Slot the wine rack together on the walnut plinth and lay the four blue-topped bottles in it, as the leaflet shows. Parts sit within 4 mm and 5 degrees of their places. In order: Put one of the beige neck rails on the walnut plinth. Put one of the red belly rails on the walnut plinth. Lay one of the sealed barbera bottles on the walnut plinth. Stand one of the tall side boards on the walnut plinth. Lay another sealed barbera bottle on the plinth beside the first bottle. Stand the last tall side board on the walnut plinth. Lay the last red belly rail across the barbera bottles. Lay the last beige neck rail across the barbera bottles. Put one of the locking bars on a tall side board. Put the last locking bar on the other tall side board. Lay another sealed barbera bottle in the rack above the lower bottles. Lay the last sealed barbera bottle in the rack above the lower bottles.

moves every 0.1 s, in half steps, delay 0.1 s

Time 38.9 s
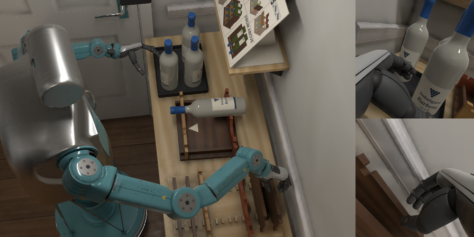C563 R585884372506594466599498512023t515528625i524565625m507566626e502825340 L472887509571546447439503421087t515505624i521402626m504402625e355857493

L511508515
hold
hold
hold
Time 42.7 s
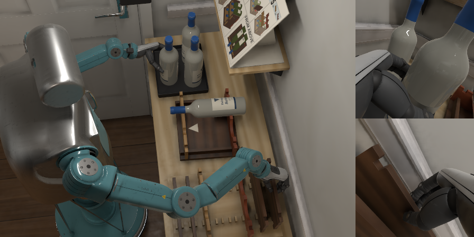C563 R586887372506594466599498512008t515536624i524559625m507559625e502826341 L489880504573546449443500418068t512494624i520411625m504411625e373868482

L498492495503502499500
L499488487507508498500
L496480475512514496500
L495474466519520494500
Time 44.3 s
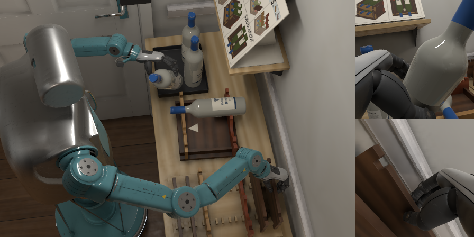C563 R586887372506594466599498512008t515536624i524559625m507559625e502826341 L488865476547570446412542478068t515495624i520412626m503412625e374858505

L508480473526528495500
L511482476526526495500
L512484479524526494500
L514486480524526494500t503462493i501521498
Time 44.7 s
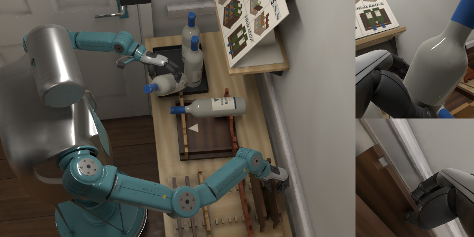C563 R586887372506594466599498512008t515536624i524559625m507559625e502826341 L491862470539578452412547505068t516495625i520412626m503413625e381853513

L513488481526526495500
L513486481526526495500
L513486481524526494500
L516488480524526494500
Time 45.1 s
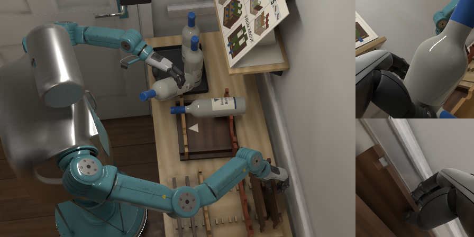C563 R586887372506594466599498512008t515536624i524559625m507559625e502826341 L494862466534585460417547531068t517495624i521412626m503413625e391849518

L516488480526526495500t502462493
L514488480526526495500
L514488480524526494500
L516488480524526494500
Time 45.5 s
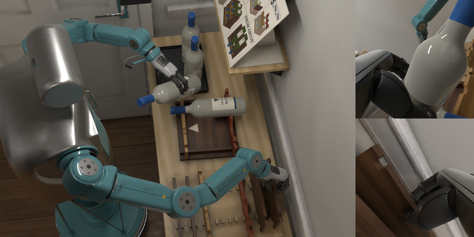C563 R586887372506594466599498512008t515536624i524559625m507559625e502826341 L497861462531591471428542555068t517495624i521412626m503413625e401846519

L521492478526526495500
L527496474526526495500t501462493
L534502472526526495500
Rt501511497m499493497 L541506470524526492500
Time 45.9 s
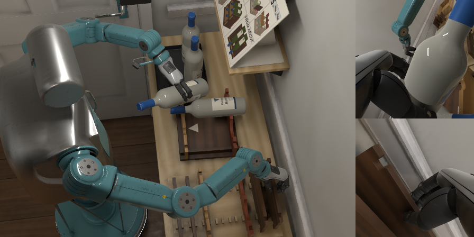C563 R586887372506594466599498512008t515536624i524559625m507559625e502826341 L502862457530594482442533575067t517495624i521412626m503413625e413844517

L548512469524526492500
L554516465526526495500
L561520463526524495500
L567526459526526495500
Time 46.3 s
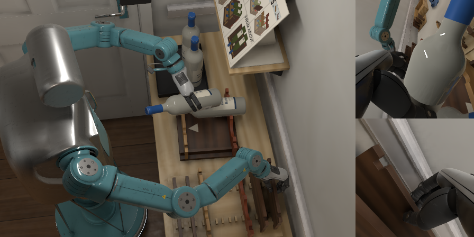C563 R586887372506594466599498512008t515536624i524559625m506558625e502826341 L514866451531595494460519589067t517495624i522412626m503413625e428841510

L571528458526526493500t500462493m501511498
L572530456526526493500
L569530459524524494500
L563528464521522495500
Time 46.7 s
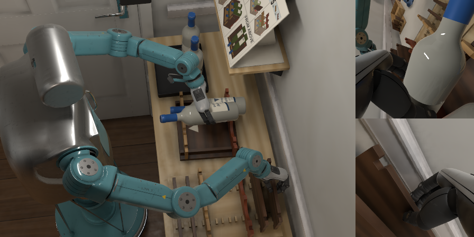C563 R586887372506594466599498512008t515536624i524559625m506558625e502826341 L529874442535593505479503598067t517494624i522412626m504412625e444836496

L546526474515516495500
L523526485508508496500
L507520494505502498500t499463493i498523498m500513498
hold
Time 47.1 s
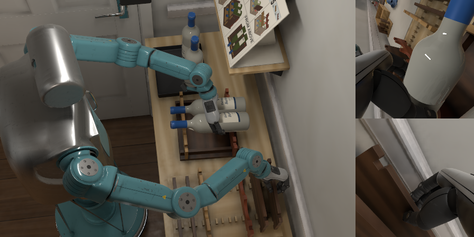C563 R586887372506594466599498512008t515536624i524559625m506558625e502826341 L538882437538592510489494599067t517494624i522411625m504412625e453831482

hold
hold
hold
L498486499500502494500
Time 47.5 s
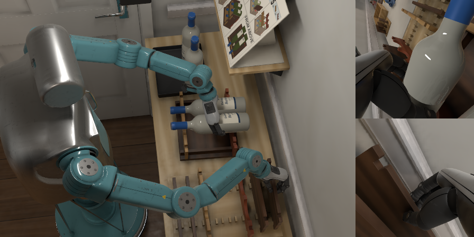C563 R586887372506594466599498512008t515536624i524559625m506558625e502826341 L538882437538592511488493599067t517494624i522411625m504412625e454831481

L500480500501504485500
L500476500501506481500
L498480499501508481500
L498494499501506485500
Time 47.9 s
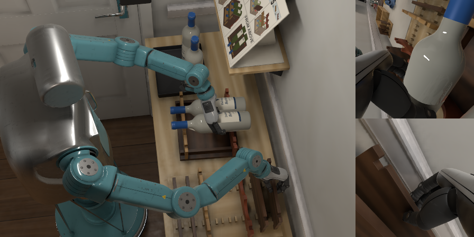C563 R586887372506594466599498512008t515536624i524559625m506558625e502826341 L539880437548587510491494599067t517494624i522411626m504412625e452833484

L498510499501502492500
L498508499
hold
hold
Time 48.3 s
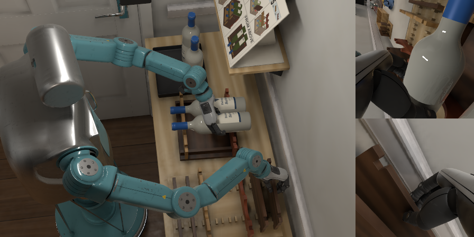C563 R586887372506594466599498512008t515536624i524559625m506558625e502826341 L539882437552585510492494599067t517494624i522411625m504412625e450836485

Lt498463493m501513498
Rt500511496m500494497
hold
L497502501
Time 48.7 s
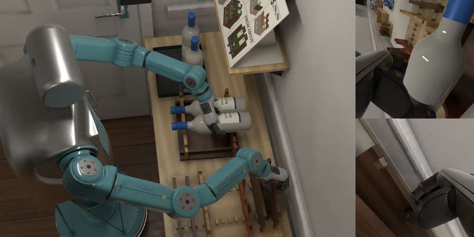C563 R586887372506594466599498512008t515536624i524559625m506558625e502826341 L539882437552585509492494600067t516494624i522411626m504412625e450836485

L497518501
L498532499501502498500
L498534499
L498528499
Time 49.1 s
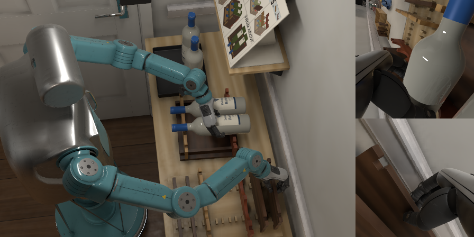C563 R586887372506594466599498512008t515536624i524558625m506558625e502826341 L539888437553584509493493600067t516494624i522411626m504412625e449837484

L496524499
L496516499
hold
hold
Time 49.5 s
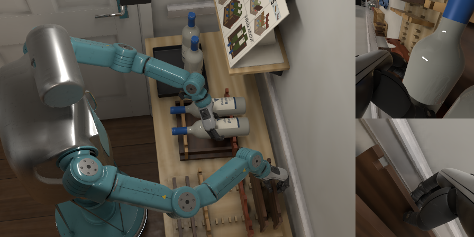C563 R586887372506594466599498512008t515536624i524558625m506558625e502826341 L539893437553584509493494600067t516494624i522411626m504412625e449839481

hold
L500502500t499472497i499517499m501510499
Lt499490500i500506500m500503500
L500500500t500501500i500499500m500499500
Lt500501500i500499500m500499500
